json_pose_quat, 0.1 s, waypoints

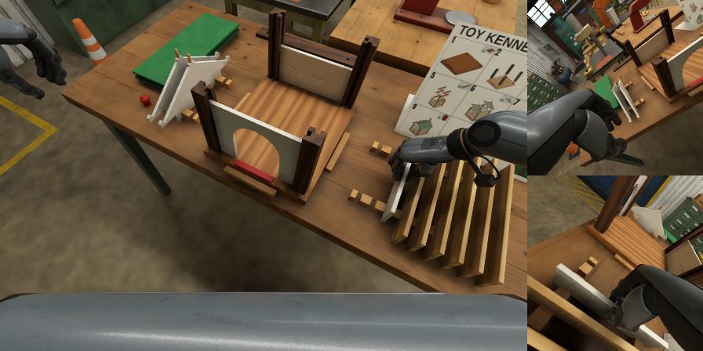R 434 -351 61, -5 -9 -99, 49 86 -11, 4, tips 16 36 123, 24 56 125, 6 56 124, -13 56 121. L 477 382 310, 0 0 -100, -91 42 0, 22, tips 17 -27 124, 25 -66 125, 6 -66 124, -14 -66 121. Base. Head 0 60. Camera 117 0 614, 50 0 -87, 0 -100 0
{"right": {"position": [0.434, -0.351, 0.061], "rotation": [0.014, -0.257, -0.965, 0.051], "gripper": 0.004, "thumb": [0.016, 0.036, 0.123], "index": [0.024, 0.056, 0.125], "middle": [0.006, 0.056, 0.124], "ring": [-0.013, 0.056, 0.121]}, "left": {"position": [0.477, 0.382, 0.310], "rotation": [0.001, -0.539, 0.842, 0.000], "gripper": 0.022, "thumb": [0.017, -0.027, 0.124], "index": [0.025, -0.066, 0.125], "middle": [0.006, -0.066, 0.124], "ring": [-0.014, -0.066, 0.121]}, "base": [0.000, 0.000, 0.000], "head": [0.001, 1.049]}

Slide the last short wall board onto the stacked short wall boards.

{"right": {"position": [0.452, -0.346, 0.131], "rotation": [0.014, -0.261, -0.964, 0.052], "gripper": 0.000, "thumb": [0.024, 0.077, 0.100], "index": [0.022, 0.032, 0.112], "middle": [0.006, 0.043, 0.118], "ring": [-0.013, 0.050, 0.119]}, "left": {"index": [0.026, -0.066, 0.125], "ring": [-0.014, -0.065, 0.120]}, "base": [0.000, 0.000, -0.001], "head": [0.001, 1.046]}
